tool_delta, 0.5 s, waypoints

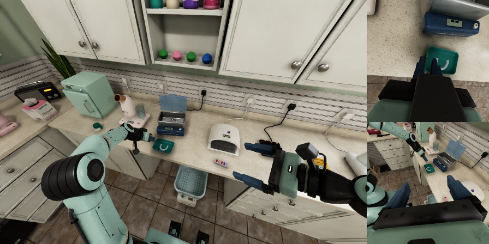R 185 349 177, -69 46 56, 54 -19 82, 94. L -205 633 466, 32 85 42, 94 -21 -29, 19. Camera 707, 0 71 70, 100 0 0

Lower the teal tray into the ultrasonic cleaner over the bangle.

R500500500 L485496548500500500500
